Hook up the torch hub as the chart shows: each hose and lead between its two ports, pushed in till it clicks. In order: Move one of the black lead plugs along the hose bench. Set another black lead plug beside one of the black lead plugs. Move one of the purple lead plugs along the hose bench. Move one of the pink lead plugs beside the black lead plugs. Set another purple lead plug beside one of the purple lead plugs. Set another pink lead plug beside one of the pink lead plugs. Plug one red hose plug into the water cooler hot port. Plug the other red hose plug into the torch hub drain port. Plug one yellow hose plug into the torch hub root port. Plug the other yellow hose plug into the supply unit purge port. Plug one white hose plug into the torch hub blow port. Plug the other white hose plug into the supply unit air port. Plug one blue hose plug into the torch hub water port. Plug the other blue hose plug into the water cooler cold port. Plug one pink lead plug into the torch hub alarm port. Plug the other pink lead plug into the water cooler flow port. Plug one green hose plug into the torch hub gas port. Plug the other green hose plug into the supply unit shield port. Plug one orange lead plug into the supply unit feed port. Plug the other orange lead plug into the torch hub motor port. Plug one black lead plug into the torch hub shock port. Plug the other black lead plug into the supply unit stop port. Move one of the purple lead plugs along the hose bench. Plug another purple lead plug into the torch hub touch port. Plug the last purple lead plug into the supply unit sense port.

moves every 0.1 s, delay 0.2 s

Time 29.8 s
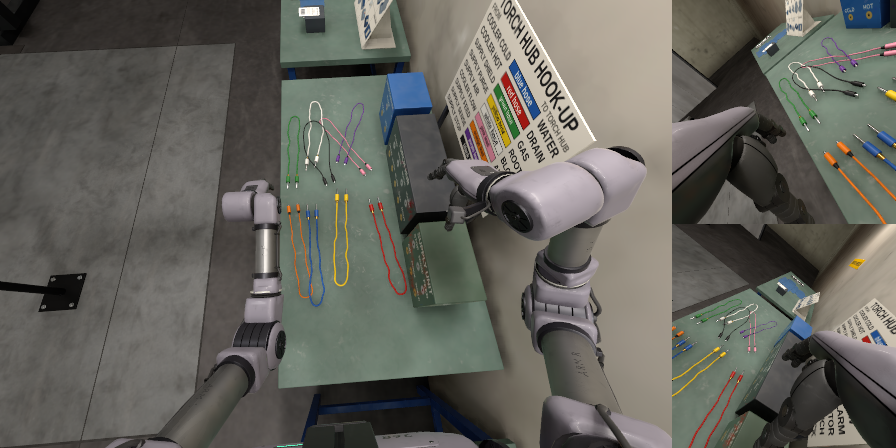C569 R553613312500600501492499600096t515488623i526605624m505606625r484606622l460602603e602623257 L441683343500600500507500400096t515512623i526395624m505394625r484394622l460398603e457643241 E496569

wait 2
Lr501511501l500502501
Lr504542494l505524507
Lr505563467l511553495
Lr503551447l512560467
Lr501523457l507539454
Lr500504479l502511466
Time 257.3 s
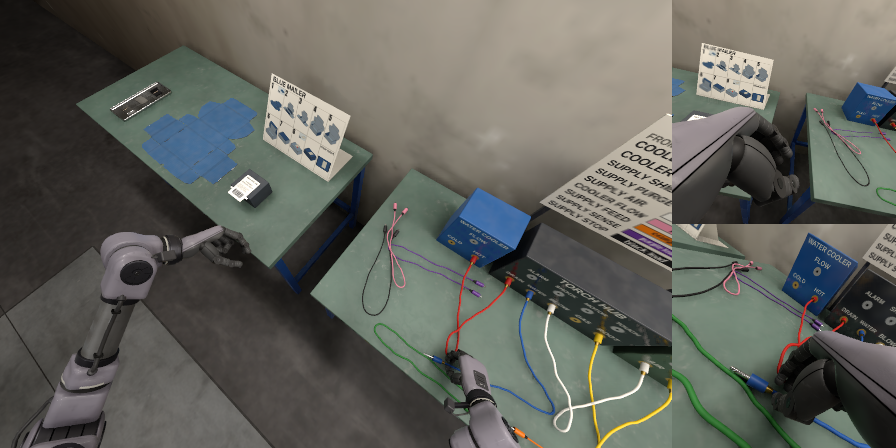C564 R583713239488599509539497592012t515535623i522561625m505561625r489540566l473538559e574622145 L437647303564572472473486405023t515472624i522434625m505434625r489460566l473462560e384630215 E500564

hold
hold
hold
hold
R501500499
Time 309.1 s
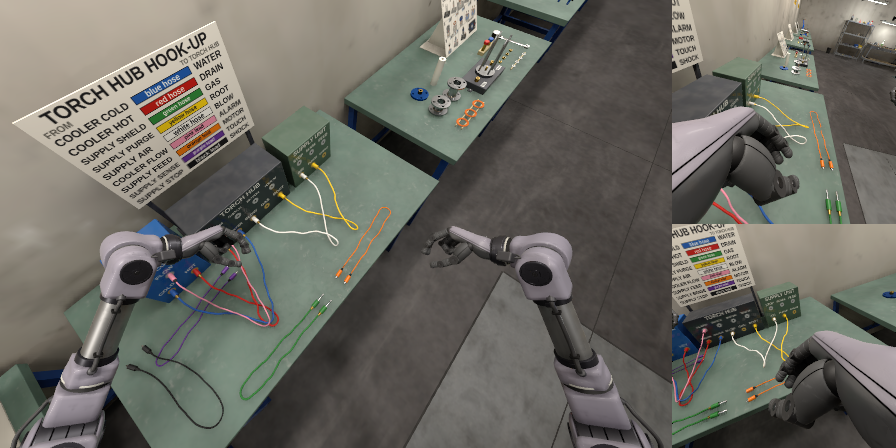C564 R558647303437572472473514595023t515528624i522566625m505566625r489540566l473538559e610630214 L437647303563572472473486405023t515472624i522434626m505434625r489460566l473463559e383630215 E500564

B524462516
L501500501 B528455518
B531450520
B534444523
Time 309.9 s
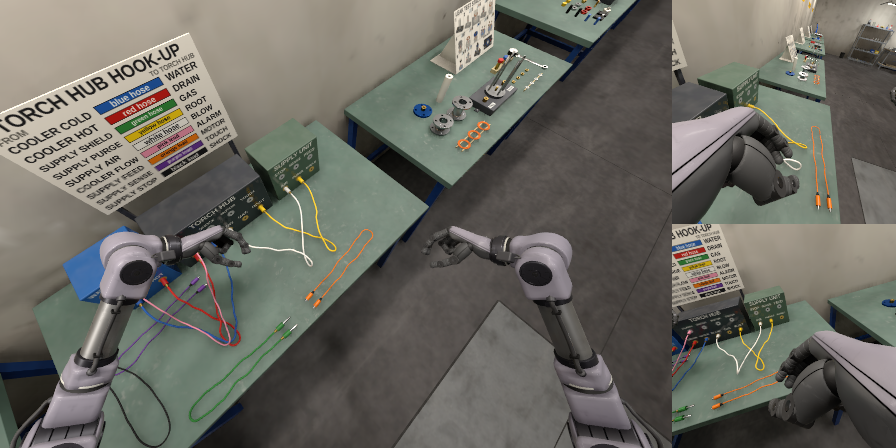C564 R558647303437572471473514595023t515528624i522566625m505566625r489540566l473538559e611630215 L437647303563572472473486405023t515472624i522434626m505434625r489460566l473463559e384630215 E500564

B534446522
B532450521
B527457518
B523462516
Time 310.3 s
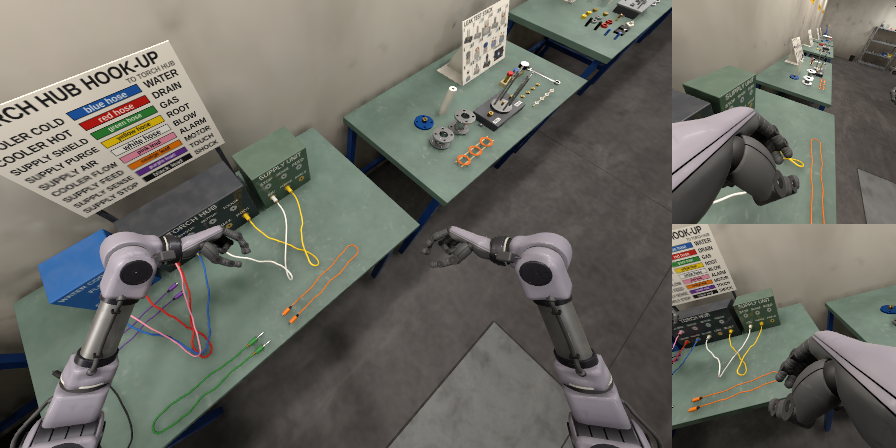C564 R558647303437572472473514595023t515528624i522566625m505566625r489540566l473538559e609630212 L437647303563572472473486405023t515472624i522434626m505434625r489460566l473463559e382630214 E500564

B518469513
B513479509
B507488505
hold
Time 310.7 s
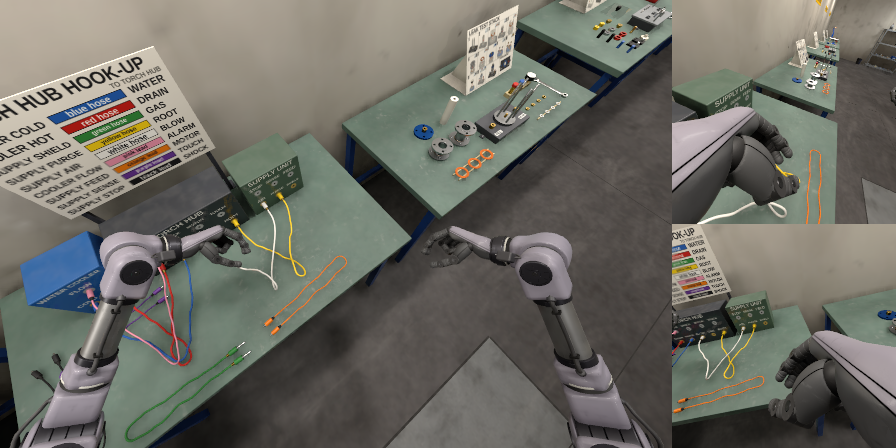C564 R558647303437572471473514595023t515528624i522566625m505566625r489540566l473538559e611630214 L437647303563572472473486405023t515472624i522434626m505434625r489460566l473463559e383630215 E500564

hold
hold
hold
hold
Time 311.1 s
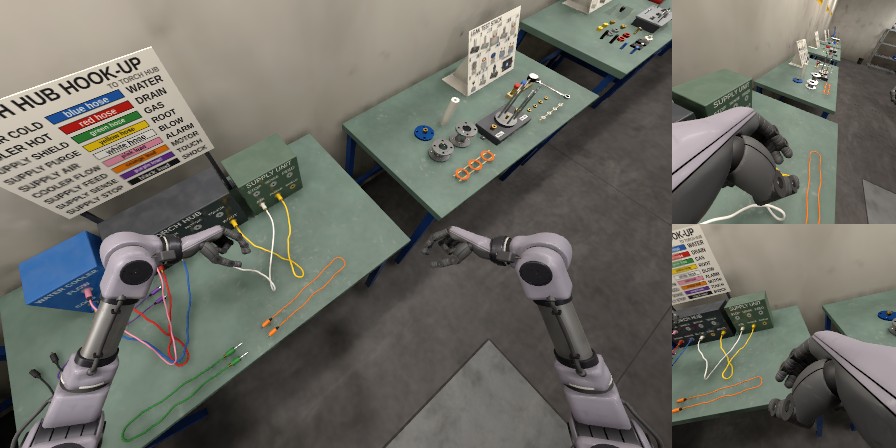C564 R558647303437572472473514595023t515528624i522566625m505566625r489540566l473538559e611630215 L437647303563572472473486405023t515472624i522434626m505434625r489460566l473463559e384630215 E500564

hold
hold
L497503491
L494508482500499501500
L490519470501495503500
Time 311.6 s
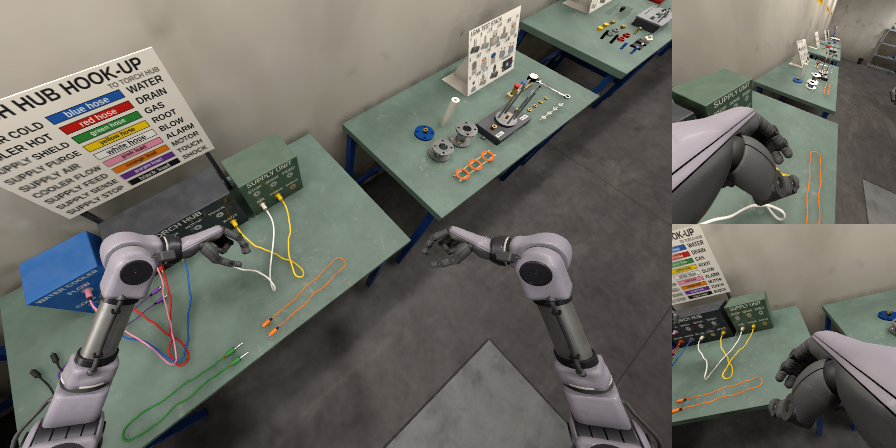C564 R558647303437572472473514595023t515528624i522566625m505566625r489540566l473538559e611630215 L437647303563572472473486405023t515472624i522434626m505434625r489460566l473463559e382628213 E500564

L489527464503491506500
L488532459503487508500
L490530461503486509500
L491530461503485510500
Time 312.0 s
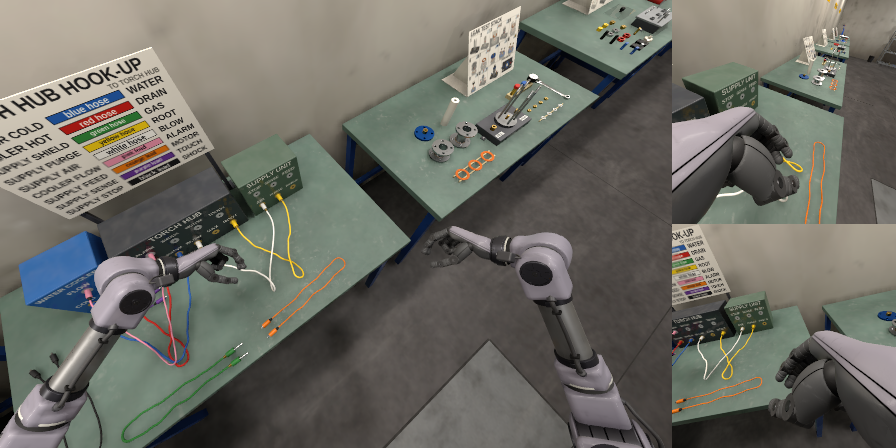C564 R558647303437572472473514595023t515528624i522566625m505566625r489540566l473538559e612630215 L432658288560578481486487402023t515472624i522434626m505434625r489460566l473463559e371613196 E500564

L492528463503485511500
L491529463503484512500
L491529465502483512500
L491529465501483512500
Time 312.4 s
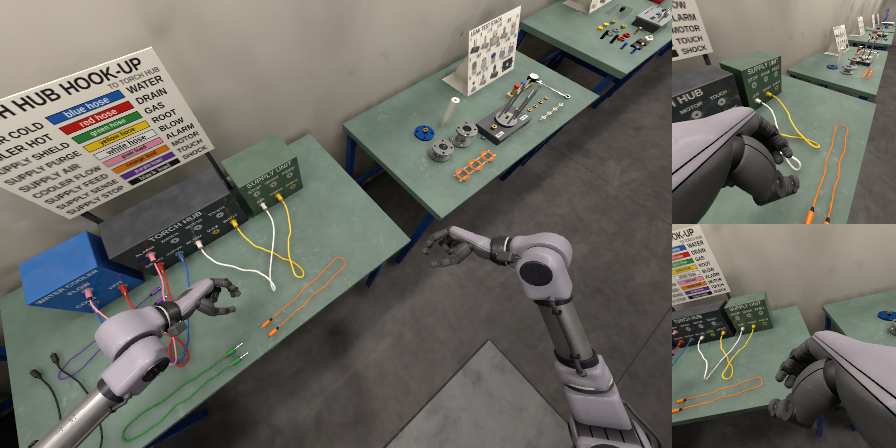C564 R558647303437572472473514595023t515528624i522566625m505566625r489540566l473538559e612630215 L428669275551586495506491401023t515472624i522434626m505434625r489460566l473463559e378613174 E500564

L491529465501484513500
L491529466500485513500
L491531464499484513500
L491532465499485512500
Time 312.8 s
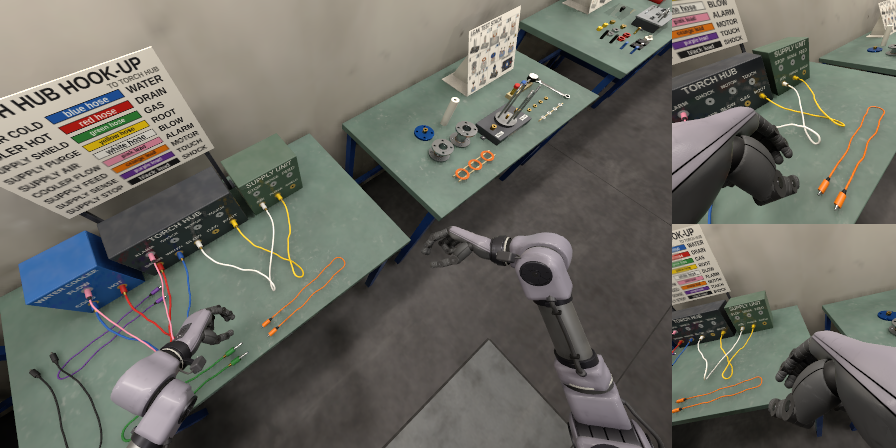C564 R558647303437572472473514595023t515528624i522566625m505566625r489540566l473538559e611630215 L423681261535593508531497405023t515472624i522434626m505434625r489460566l473463559e408622151 E500564

L491533465498486511500
L492533468498488509500
L493531472498490508500
L495525481498494505500
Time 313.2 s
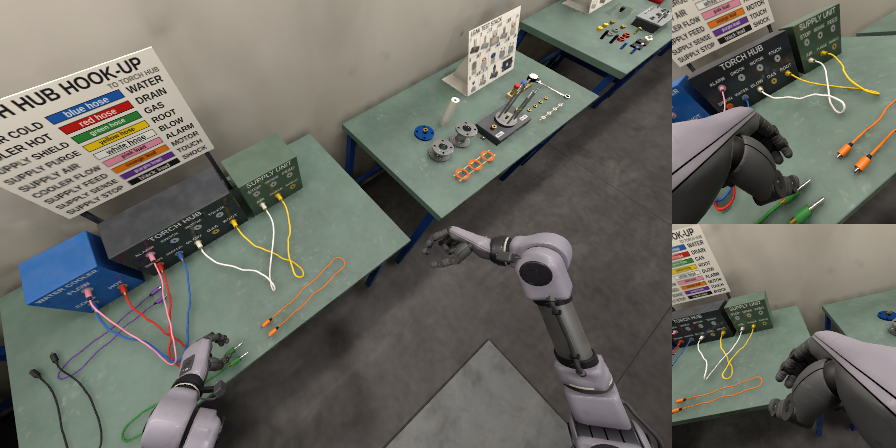C564 R558647303437572472473514595023t515528624i522566625m505566625r489540566l473538559e611630215 L419696245516598511552502415023t515472624i522434626m505434625r489460566l473463559e430621142 E500564

L497518489499496503500
L499509497
L500504499
hold
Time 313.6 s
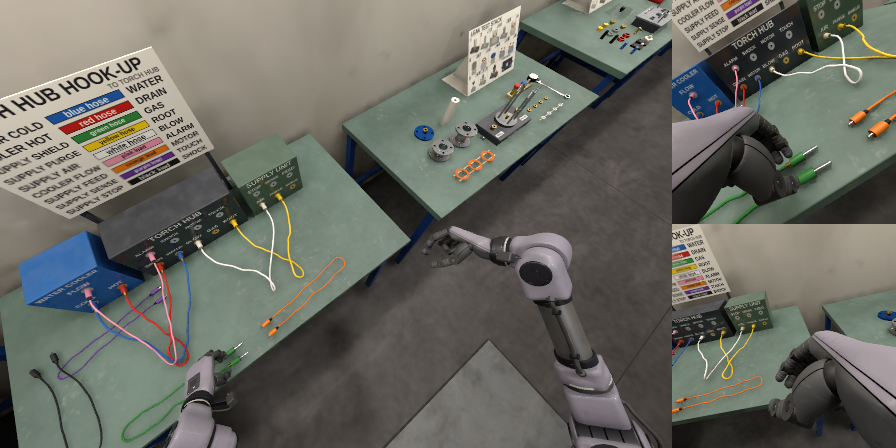C564 R558647303437572472473514595023t515528624i522566625m505566625r489540566l473538559e611630215 L417704239510599511557503418023t515472624i522434626m505434625r489460566l473463559e434621141 E500564

hold
hold
hold
L503505502
L507510504
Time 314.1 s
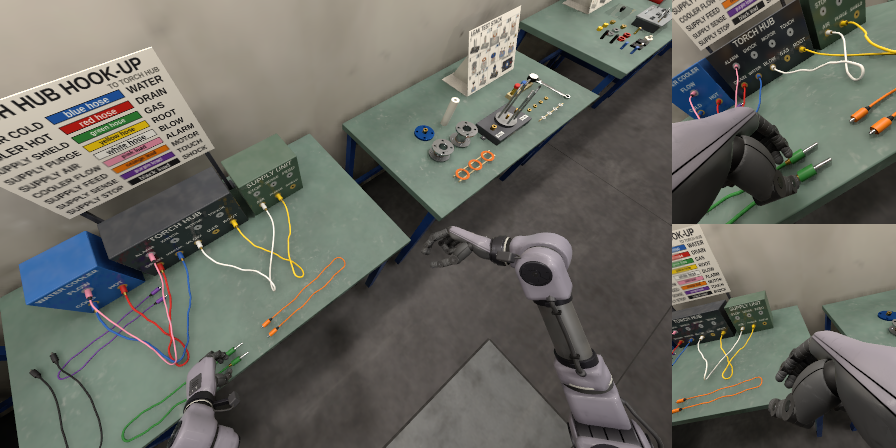C564 R558647303437572472473514595023t515528624i522566625m505566625r489540566l473538559e611630215 L417704239510599511558503418023t515472624i522434626m505434625r489460566l473463559e434621141 E500564

L512514508
L514515509
L511515506
L505513502
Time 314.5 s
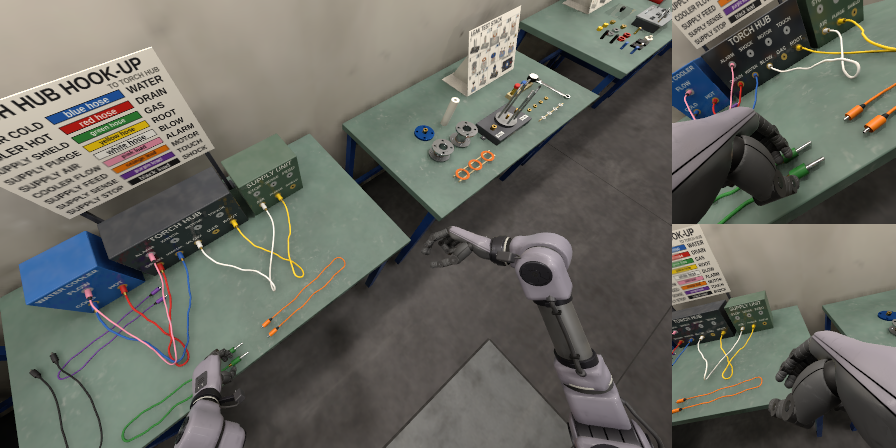C564 R558647303437572472473514595023t515528624i522566625m505566625r489540566l473538559e611630215 L421709242510599511558503418023t515472624i522434626m505434625r489460566l473463559e441625145 E500564

L498507499
L493504496
L491504494
L490505493
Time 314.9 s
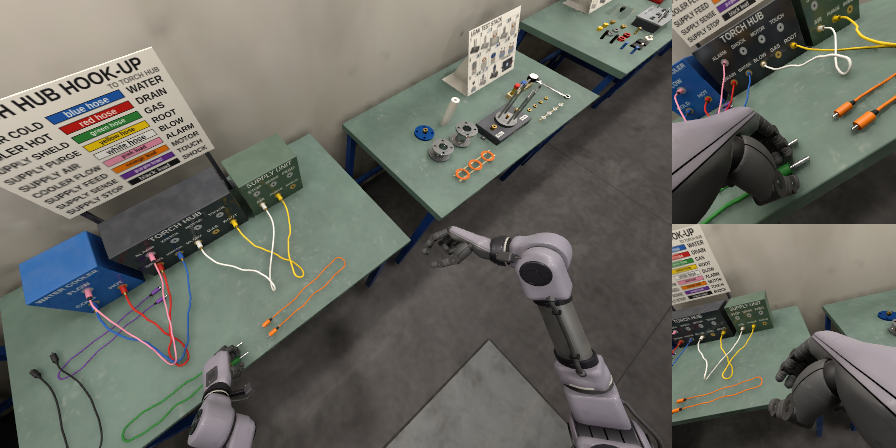C564 R558647303437572472473514595023t515528624i522566625m505566625r489540566l473538559e611630215 L422712242509599512557504418022t515472624i522434626m505437624r489460566l473463559e441627146 E500564

Lm500497502
Lm500496502
Lm500495503
hold
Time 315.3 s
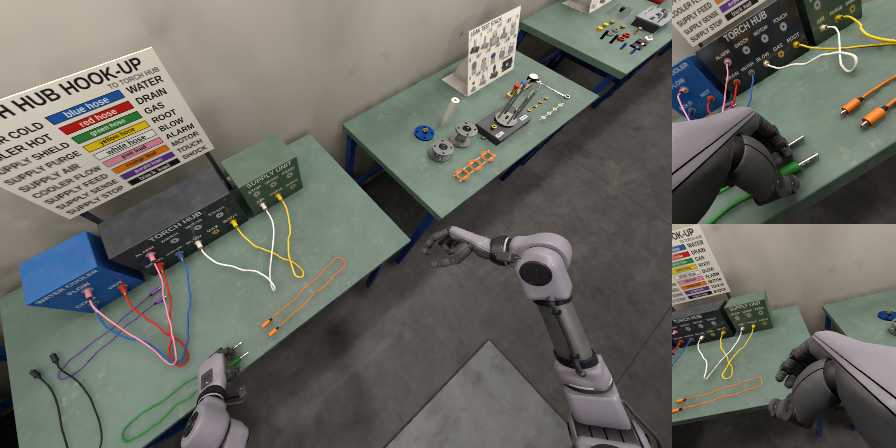C564 R558647303437572472473514595023t515528624i522566625m505566625r489540566l473538559e611630215 L419712241509599512557505418022t515472624i522434626m505437624r489460566l473463559e438626145 E500564

L499503498m500495502
L502498500m500495502
L506494502m500495502
L508499504m500498501
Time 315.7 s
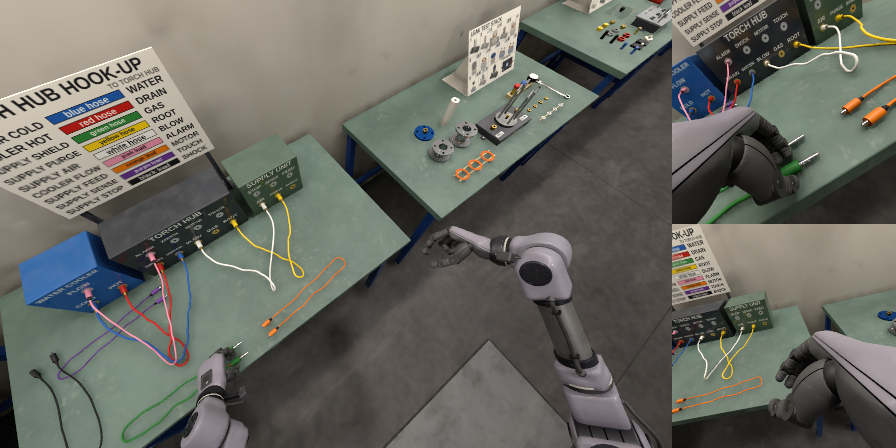C564 R558647303437572472473514595023t515528624i522566625m505566625r489540566l473538559e611630215 L420711241509599511557504418024t515472624i522434626m505432627r489460566l473463559e439626145 E500564

L508506504m500502499
L501506501
L495504497m500502499
L491504494
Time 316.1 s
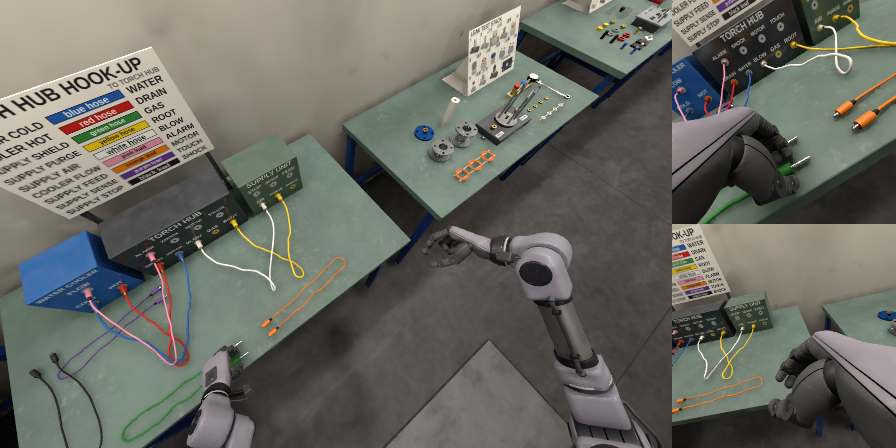C564 R558647303437572472473514595023t515528624i522566625m505566625r489540566l473538559e611630215 L422712242509599511557504418023t515472624i522434626m505434626r489460566l473463559e442627146 E500564

L491503494m500499500
L494501497
hold
Lt500499500m500499500
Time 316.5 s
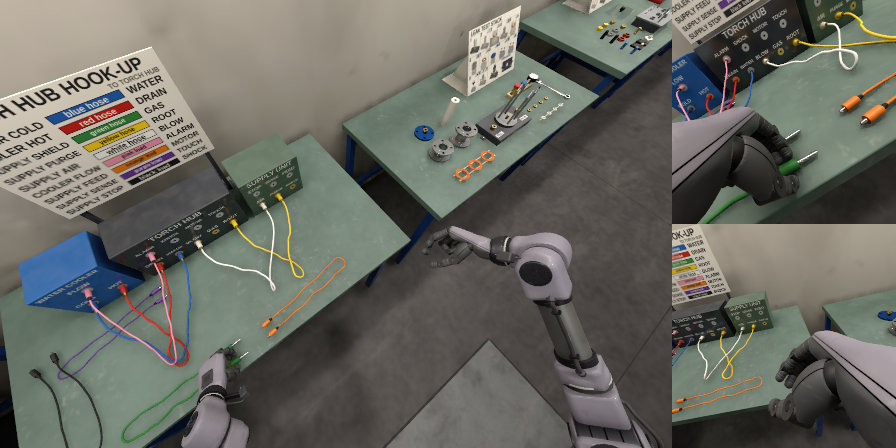C564 R558647303437572472473514595023t515528624i522566625m505566625r489540566l473538559e611630215 L419713241510599511558503418022t515472624i522434626m505435625r489460566l473463559e438626146 E500564

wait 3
Lm500499501
Lt500497500i500505499m500502500
L500501500t500495500i499506499m500504500
Lm500505500
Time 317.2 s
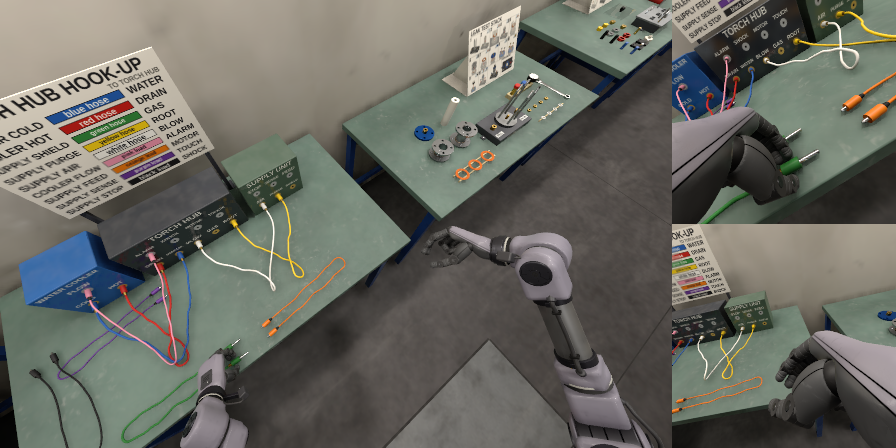C564 R558647303437572472473514595023t515528624i522566625m505566625r489540566l473538559e611630215 L419713240510599511558503418021t515471624i522435626m505435625r489460566l473463559e437626146 E500564

Lt500496500i500504500
Lt499500500i500503500m500504500
Li500499500m500504500
Li500498500m500505500
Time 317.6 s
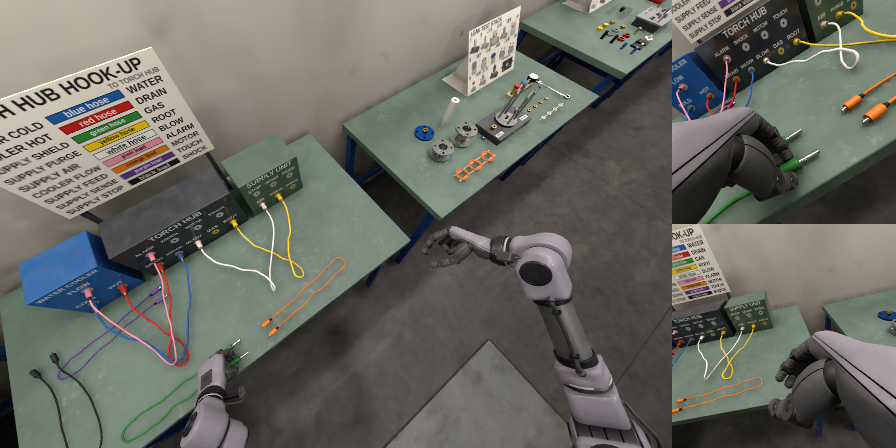C564 R558647303437572472473514595023t515528624i522566625m505566625r489540566l473538559e611630215 L419713241510599511557503418014t515468625i522440625m505439625r489460566l473463559e437626146 E500564

Lt502485496i500506498m500504498r500500499l500500499
Lt503471488i499514495m500510494r500500497l500500498
Lt505462481i498519492m500515491l500500497
Lt505465482m500516491r500500497
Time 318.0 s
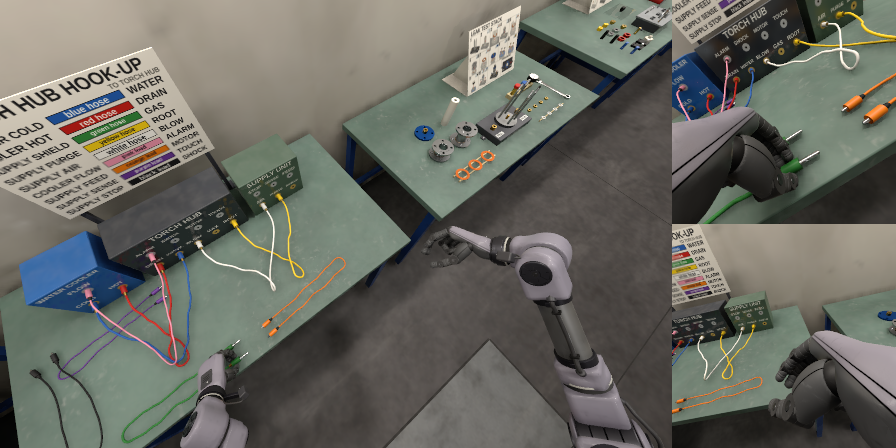C564 R558647303437572472473514595023t515528624i522566625m505566625r489540566l473538559e611630215 L419713241509599511557503418010t515466624i522441625m505441625r489460565l473463558e437626146 E500564

Lt505466483m500517491r500500497l500500498
L500501500l500500498
Li498519492r500500497l500500498
hold
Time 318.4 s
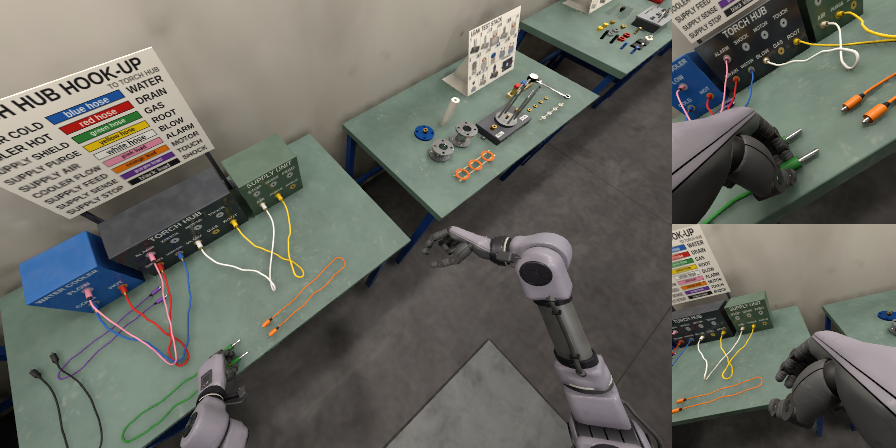C564 R558647303437572472473514595023t515528624i522566625m505566625r489540566l473538559e611630215 L419713240510599511558503418009t515465624i522441625m505441625r489460561l473463556e437626146 E500564

Lr500499497l500499498
L500496501t504473488i499516494m500513494l500499498
L499486503t503477491i499513496m500511495r500499498l500499498
L497476507498496499500t503480493i499512496m500510496r500499498
L495470512496489497500t502482494i499511496m500509496l500499499
